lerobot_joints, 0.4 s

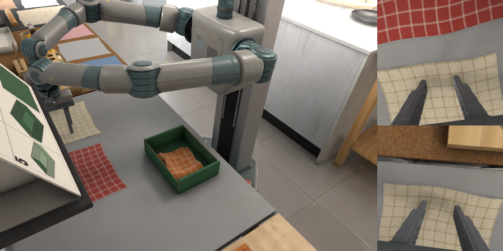R joints 101 31 -109 74 103 -80 -46, 728 -245 813, -1 1 -100, -100 7 1, 53. L joints 95 -5 -101 46 101 -85 -44, 738 -68 809, -1 0 -100, 100 -7 -1, 51. Torso joints 549. Base. Camera 826 875 1549, -45 -63 -64, -83 55 4
{"right_j1.pos": 100.8, "right_j2.pos": 31.1, "right_j3.pos": -108.8, "right_j4.pos": 73.6, "right_j5.pos": 103.3, "right_j6.pos": -80.0, "right_j7.pos": -46.4, "right_grip.pos": 41, "left_j1.pos": 94.7, "left_j2.pos": -5.1, "left_j3.pos": -100.9, "left_j4.pos": 45.7, "left_j5.pos": 101.4, "left_j6.pos": -85.3, "left_j7.pos": -43.9, "left_grip.pos": 40, "t1.pos": 549.2, "forward.pos": 0.0, "left.pos": 0.0, "turn_left.pos": 0.0}

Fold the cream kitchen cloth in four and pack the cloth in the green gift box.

{"right_j1.pos": 99.4, "right_j2.pos": 31.2, "right_j3.pos": -109.1, "right_j4.pos": 73.7, "right_j5.pos": 102.3, "right_j6.pos": -78.5, "right_j7.pos": -46.2, "right_grip.pos": 41, "left_j1.pos": 94.1, "left_j2.pos": -5.2, "left_j3.pos": -102.9, "left_j4.pos": 45.9, "left_j5.pos": 102.3, "left_j6.pos": -83.4, "left_j7.pos": -43.8, "left_grip.pos": 40, "t1.pos": 549.1, "forward.pos": -0.1, "left.pos": 0.0, "turn_left.pos": 0.0}
